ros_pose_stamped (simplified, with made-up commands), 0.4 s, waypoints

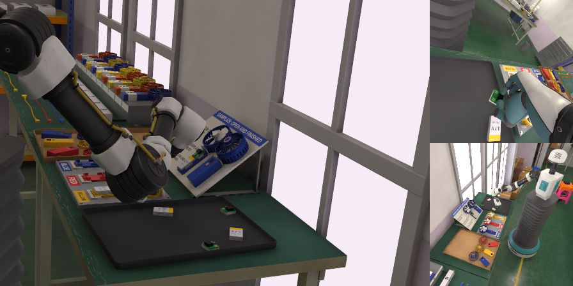R 402 -333 57, 0 0 -100, 15 99 0, 5, tips 18 32 106, 18 61 108, 6 44 67, -10 40 60, -21 40 54. Base. Camera -1058 -643 645, 96 9 -28, 12 -99 9
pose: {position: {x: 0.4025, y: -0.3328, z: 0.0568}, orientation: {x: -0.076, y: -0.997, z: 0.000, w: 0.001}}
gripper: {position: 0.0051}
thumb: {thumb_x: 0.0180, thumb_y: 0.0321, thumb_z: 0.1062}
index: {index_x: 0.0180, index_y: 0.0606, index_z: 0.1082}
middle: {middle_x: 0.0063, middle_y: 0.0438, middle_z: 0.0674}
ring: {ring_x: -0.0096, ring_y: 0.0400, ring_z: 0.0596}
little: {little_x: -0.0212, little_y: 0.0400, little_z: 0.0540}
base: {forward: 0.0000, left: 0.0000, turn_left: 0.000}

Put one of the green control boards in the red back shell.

pose: {position: {x: 0.4831, y: -0.2832, z: 0.0645}, orientation: {x: -0.231, y: -0.973, z: 0.001, w: -0.003}}
gripper: {position: 0.0000}
thumb: {thumb_x: 0.0179, thumb_y: 0.0355, thumb_z: 0.1040}
index: {index_x: 0.0190, index_y: 0.0551, index_z: 0.1056}
middle: {middle_x: 0.0063, middle_y: 0.0438, middle_z: 0.0640}
ring: {ring_x: -0.0096, ring_y: 0.0405, ring_z: 0.0576}
little: {little_x: -0.0212, little_y: 0.0411, little_z: 0.0517}
